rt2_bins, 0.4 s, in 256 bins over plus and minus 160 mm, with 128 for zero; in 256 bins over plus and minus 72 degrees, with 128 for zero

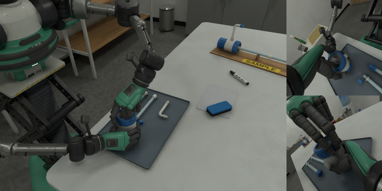R 493 33 52, -18 92 -34, 98 20 1, 43, tips 15 17 123, 22 75 124, 4 75 124, -12 80 121, -27 83 109. L 501 15 126, -3 1 -100, 37 93 0, 83, tips 15 1 124, 24 -97 126, 6 -96 125, -10 -41 62, -21 -39 56. Base. Camera 858 -426 667, -42 66 -63, 86 51 -4

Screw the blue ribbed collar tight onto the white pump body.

0 128 128 128 128 128 128 179 128 128 128 128 128 128 128 128 128 128 128 128 128 128 128 127 129 129 129 129 194 37 128 128 128 128 128 128 128 128 128 128 128 129 128 128 129 128 128 128
